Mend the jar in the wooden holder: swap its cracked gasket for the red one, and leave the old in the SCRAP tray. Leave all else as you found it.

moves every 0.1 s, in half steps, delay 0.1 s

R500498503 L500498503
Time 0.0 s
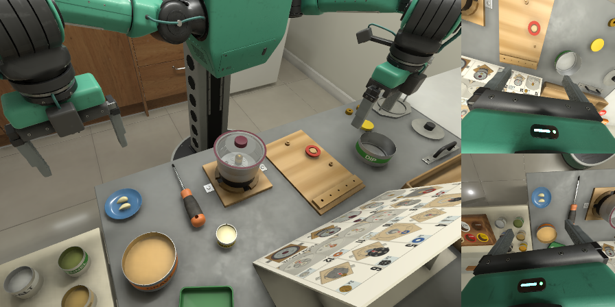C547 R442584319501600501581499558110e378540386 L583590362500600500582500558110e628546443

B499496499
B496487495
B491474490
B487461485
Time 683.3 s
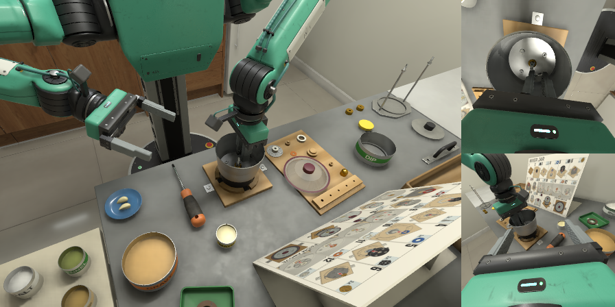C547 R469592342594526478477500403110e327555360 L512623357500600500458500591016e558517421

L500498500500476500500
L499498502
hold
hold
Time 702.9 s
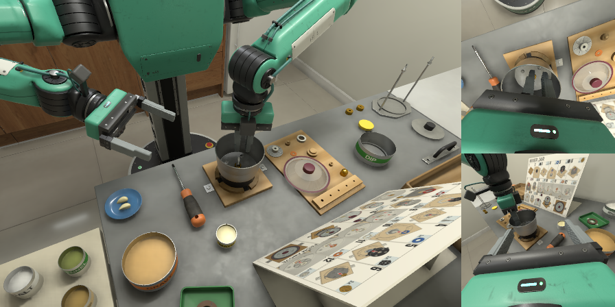C547 R468592342594526478477500403110e327555361 L511618358500600500600500506015e572533423

L502530504e496510489
L499512502
L500502503
hold
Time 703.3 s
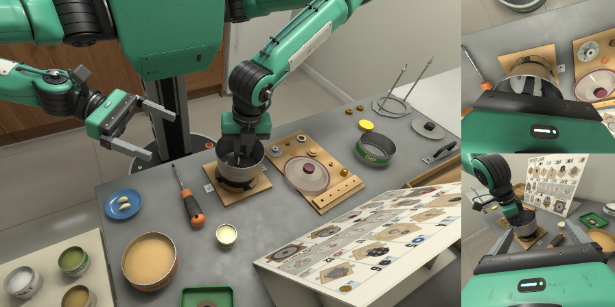C547 R469592342594526478477500403110e327554360 L511625359500600500600500508015e572535421

hold
L500498503500500500485
hold
hold
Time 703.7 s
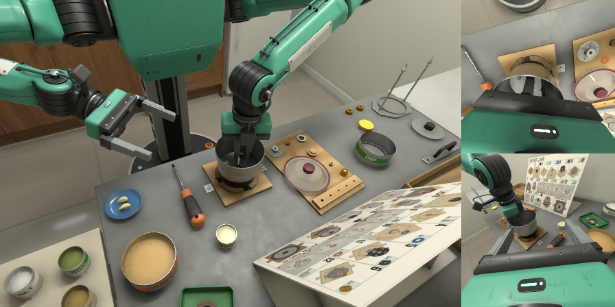C547 R469592342594526478477500403110e327555360 L511625359500600500600500507015e572535421

hold
L500498503500508500500
L502498501500546500500
L502498501500588500500e511524499
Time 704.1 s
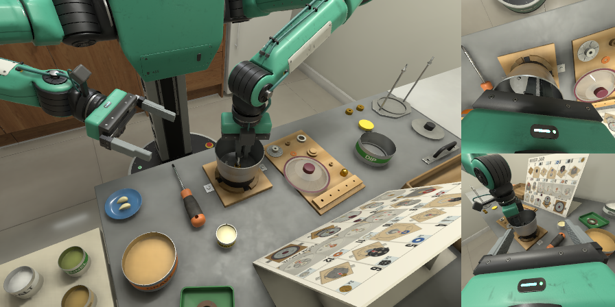C547 R469592342594526478477500403110e327555360 L511625359500600500600500505008e572535421

L502498501499610502500
L500498503500614500500e511526499
L500498503500616500500
L500498503500614500500e510524498
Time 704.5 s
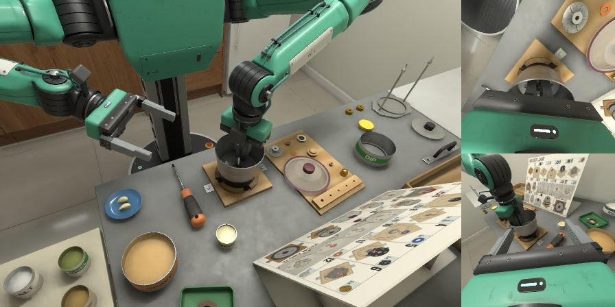C547 R469592342594526478477500403110e327555361 L511625359500600500585500447008e575541421

L500500503499614502500
L500500503499616502500e507522498
L500500503499616502500
L500500503499616502500e506518500
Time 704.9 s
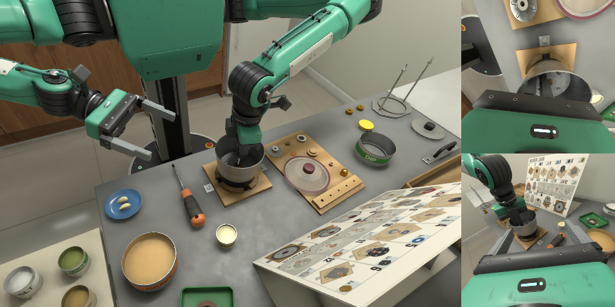C547 R469592342594526478477500403110e327555361 L511625359500600501507501400008e576546421

L500500503499616502500
L500498503499614502500
L500500500499616502500e506520500
L500500500499616502500
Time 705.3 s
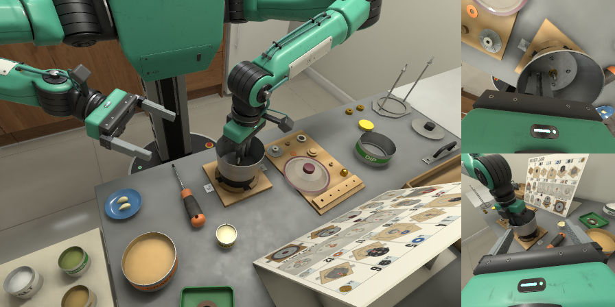C547 R469592342594526478477500403110e327555361 L511625359501600501430501428008e578550420

L500500500497616503500e507520501
L499500502499616504500
L500498503500614503500e504514501
L500498503499606502500
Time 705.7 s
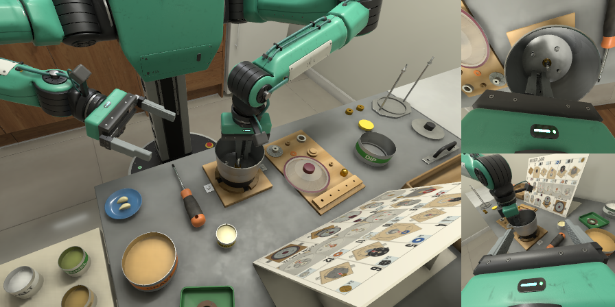C547 R469592342594526478477500403110e327554360 L511625359501600500400501504008e579553420

L500498503499568502500
L500498503500526500500
hold
hold
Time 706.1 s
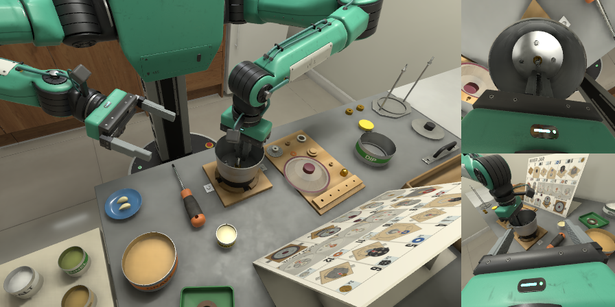C547 R469592342594526478477500403110e327555361 L511625359500600500415500553008e579555421

L500498503500500500510
L500498503500500500507
hold
hold
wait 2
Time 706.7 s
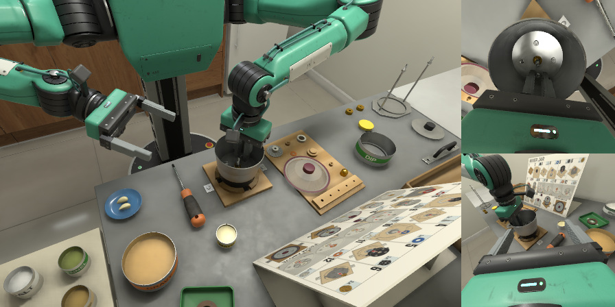C547 R469592342594526478477500403110e327555361 L511625359500600500415500553015e579555421

L502492501
L501482498
L500480497499474502500e496486499
L499488502500430500500e496484499
L500496503500398500500e494486498
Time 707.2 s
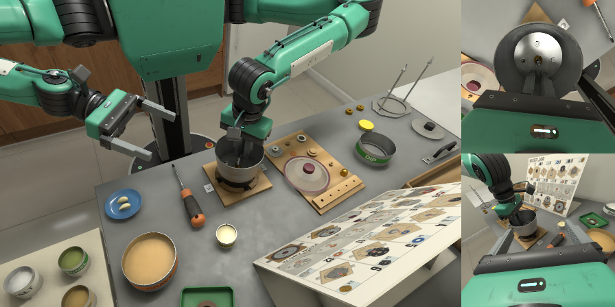C547 R469592342594526478477500403110e327555361 L511623358500600500412500547015e579553421

L500500503500388500500
L500500503500386500500e496488499
L500498503500386500500
L500496503500386500500e493480499
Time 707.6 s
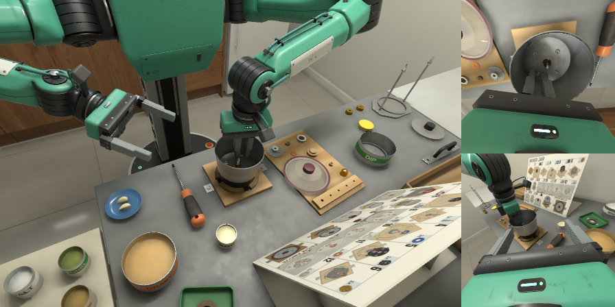C547 R469592342594526478477500403110e327555361 L511623358500600500404500471015e578550421

L502498504500384500500
L500498503500386500500e492478501
L500498503500386500500
L502498501500386500500
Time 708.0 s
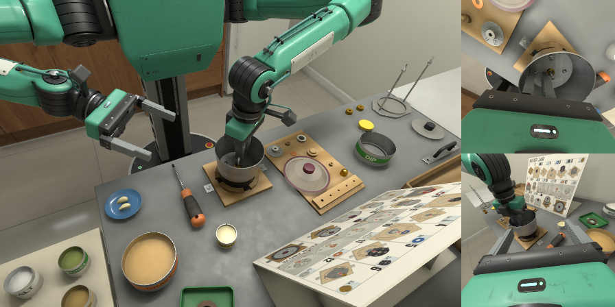C547 R469592342594526478477500403110e327555361 L511623358500600500457500409015e577546421

L500498503500384500500e491482498
L500498503500386500500e487474497
L500498503500386500500
L500498503500386500500e487478500
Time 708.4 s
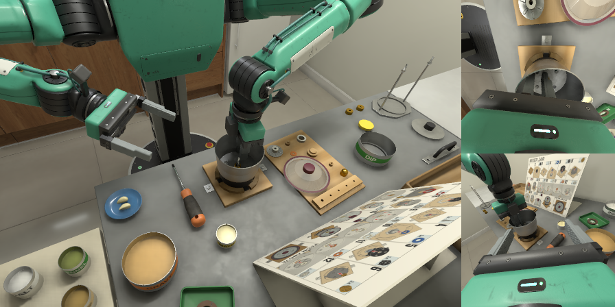C547 R469592342594526478477500403110e327554360 L511622358500600500539500408015e575541421

L502498501500386500500
L502496501500386500500e484472500
L500498503500386500500
L499504504500410500500
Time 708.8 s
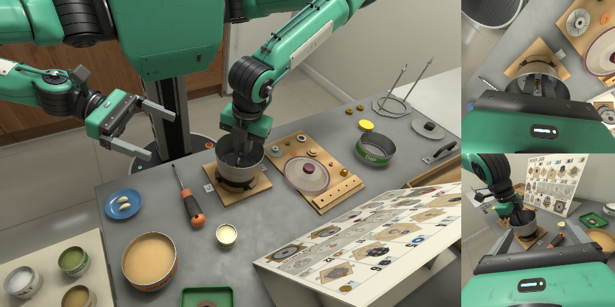C547 R469592342594526478477500403110e327555361 L511623358500600500594500467015e573536421

L502516507500454500500e495498496
L505518507e498502496
hold
hold
